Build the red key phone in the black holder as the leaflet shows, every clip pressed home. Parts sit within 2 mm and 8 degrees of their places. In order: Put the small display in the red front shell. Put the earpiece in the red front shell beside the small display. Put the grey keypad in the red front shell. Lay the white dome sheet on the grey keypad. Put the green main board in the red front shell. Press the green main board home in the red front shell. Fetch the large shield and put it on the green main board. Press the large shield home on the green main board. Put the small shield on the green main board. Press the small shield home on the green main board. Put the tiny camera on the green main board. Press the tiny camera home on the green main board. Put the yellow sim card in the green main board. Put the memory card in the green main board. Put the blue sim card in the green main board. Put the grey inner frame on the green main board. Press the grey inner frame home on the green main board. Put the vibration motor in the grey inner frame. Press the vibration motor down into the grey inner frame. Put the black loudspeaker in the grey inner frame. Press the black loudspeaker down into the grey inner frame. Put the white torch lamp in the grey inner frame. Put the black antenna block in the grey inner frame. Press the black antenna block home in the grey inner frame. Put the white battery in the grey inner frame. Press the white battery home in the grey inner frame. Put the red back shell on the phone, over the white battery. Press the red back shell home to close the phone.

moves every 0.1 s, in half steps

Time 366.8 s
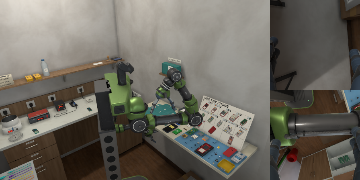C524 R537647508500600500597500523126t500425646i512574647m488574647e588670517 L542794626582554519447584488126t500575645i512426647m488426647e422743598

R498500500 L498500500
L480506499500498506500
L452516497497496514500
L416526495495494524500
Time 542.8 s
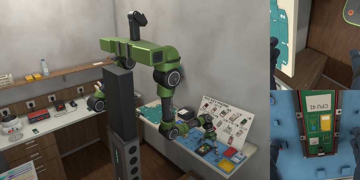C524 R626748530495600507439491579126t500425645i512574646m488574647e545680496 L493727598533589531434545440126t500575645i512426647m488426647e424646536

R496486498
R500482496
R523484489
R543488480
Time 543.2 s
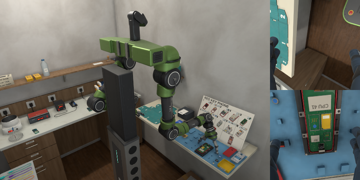C524 R627746529495600507439491579126t500425645i512574646m488574647e545680496 L493727598533589531434545440126t500575645i512426647m488426647e424646536

R543494480
R531498486
hold
hold
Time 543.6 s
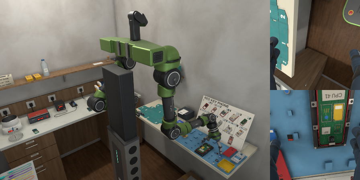C524 R632746527495600507439491579126t500425645i512574646m488574647e548680498 L493727598533589531434545440126t500575645i512426647m488426647e424646536

hold
hold
hold
hold
R494494504
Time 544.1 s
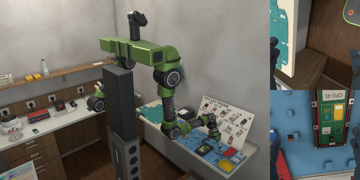C524 R632746527495600507439491579126t500425645i512574646m488574647e548680498 L493727598533589531434545440126t500575645i512426647m488426647e424646536

R486492505
R475494511
R467502514
R467510514
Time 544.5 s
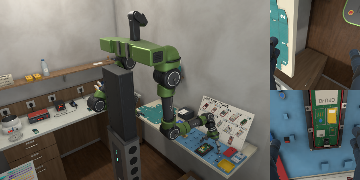C524 R629745529495600507439491579126t500425645i512574646m488574647e546680497 L493727598533589531434545440126t500575645i512426647m488426647e424646536

R471514512
R482516507
R490516503
R496512502
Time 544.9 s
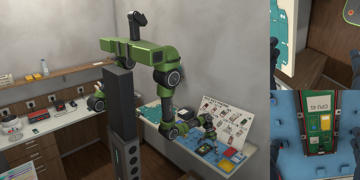C524 R626748530495600507439491579126t500425645i512574646m488574647e545680496 L493727598533589531434545440126t500575645i512426647m488426647e424646536

R498510500
hold
hold
hold
R504500504
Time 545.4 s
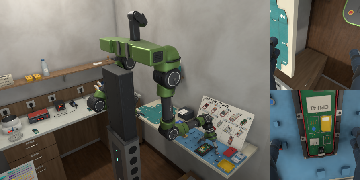C524 R626748530495600507439491579126t500425645i512574646m488574647e545680496 L493727598533589531434545440126t500575645i512426647m488426647e424646536

R506500506
R511500511
R515500515
R519500517
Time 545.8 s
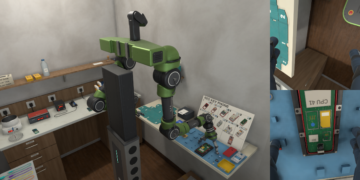C524 R627748531495600507439491579126t500425645i512574646m488574647e546680497 L493727598533589531434545440126t500575645i512426647m488426647e424646536

R521500519
R521500519
R521500519t500500501
R519500519
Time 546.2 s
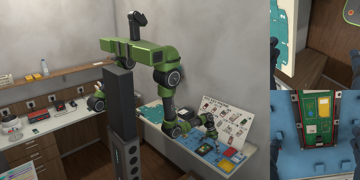C524 R631749534495600507439491579126t500424645i512574646m488574647e550679499 L493727598533589531434545440126t500575645i512426647m488426647e424646536

R521500519t500501501
R521500519
R521500519
R521500519t500502500
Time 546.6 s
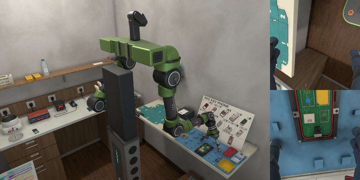C524 R634748537495600507439492579126t500424646i512574646m488574647e553679502 L493727598533589531434545440126t500575645i512426647m488426647e424646536

R519500519
R519500519
R519500519
R513500513
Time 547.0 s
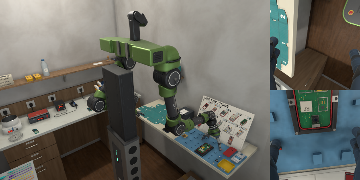C524 R637749540495600507439492579126t500425645i512574646m488574647e557678504 L493727598533589531434545440126t500575645i512426647m488426647e424646536

hold
R502496502
R498492498
R496488498
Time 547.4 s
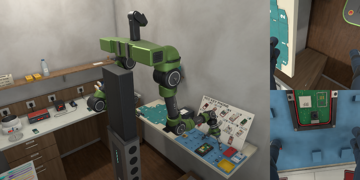C524 R637748541495600507439491579126t500426646i512574646m488574647e558678505 L493727598533589531434545440126t500575645i512426647m488426647e424646536

R500486496t500499500
R523488489
R543492480
R543496480
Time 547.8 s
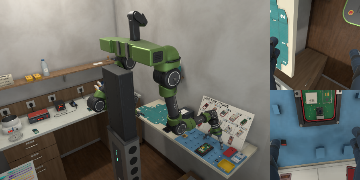C524 R641746539495600507439491579126t500425645i512574646m488574647e559677505 L493727598534589531434545440126t500575645i512426647m488426647e424646536

hold
hold
hold
hold
